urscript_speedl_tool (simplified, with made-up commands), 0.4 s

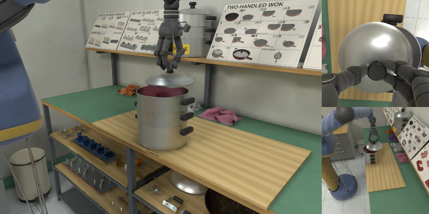R 40 142 998, 0 100 0, -69 0 -73, 29, tips 0 -25 175, 15 25 177, -15 27 177. Camera 473, 0 31 95, 100 0 0

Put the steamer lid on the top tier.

speedl(in_tool([0.001, 0.098, 0.027, -0.02, 0.01, 0.00]), a=5)
rq_move(231)
set_thumb([0.000, 0.000, 0.000])
set_index([0.000, 0.000, 0.000])
set_middle([0.000, 0.000, 0.000])
